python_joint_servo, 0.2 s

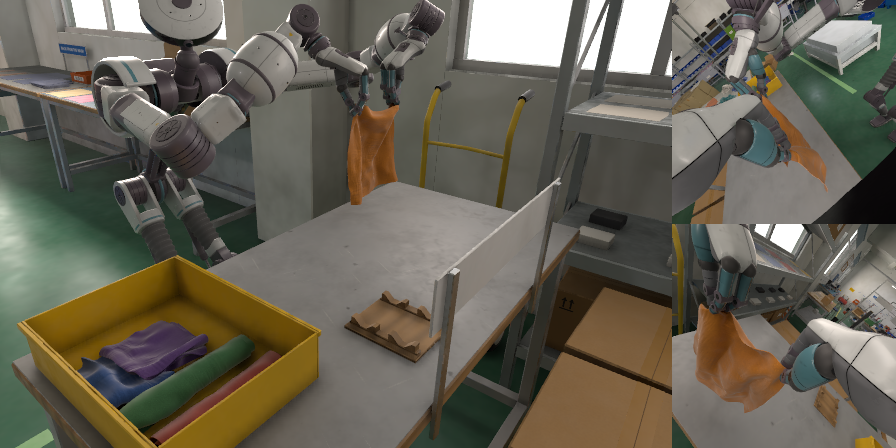R joints 113 16 -54 106 51 -101 50, 723 114 1194, 11 4 -99, 93 36 12, 0, tips 18 58 151, 27 68 156, 5 60 154. L joints 125 55 -67 83 122 -97 -55, 721 315 1194, 0 0 -100, 5 100 0, 0, tips 21 -53 154, 28 -70 155, 5 -62 154. Torso joints 388. Base. Camera 1521 -954 1465, -57 71 -42, 78 63 1
right.servo_j([1.975, 0.281, -0.939, 1.841, 0.899, -1.761, 0.873])
right.gripper.move(0.000)
right.move_thumb(0.018, 0.058, 0.151)
right.move_index(0.027, 0.068, 0.156)
right.move_middle(0.005, 0.060, 0.154)
left.servo_j([2.174, 0.962, -1.172, 1.451, 2.134, -1.688, -0.954])
left.gripper.move(0.000)
left.move_thumb(0.021, -0.053, 0.154)
left.move_index(0.028, -0.070, 0.155)
left.move_middle(0.005, -0.062, 0.154)
torso.move(0.388)
base.move(0.000, 0.000, 0.000)

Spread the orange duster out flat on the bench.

right.servo_j([1.973, 0.329, -0.900, 1.847, 0.968, -1.775, 0.814])
right.move_thumb(0.025, 0.081, 0.140)
right.move_index(0.029, 0.046, 0.146)
right.move_middle(0.007, 0.051, 0.150)
left.servo_j([2.185, 0.916, -1.174, 1.460, 2.148, -1.690, -0.949])
left.move_thumb(0.025, -0.084, 0.140)
left.move_index(0.029, -0.049, 0.146)
left.move_middle(0.006, -0.053, 0.149)
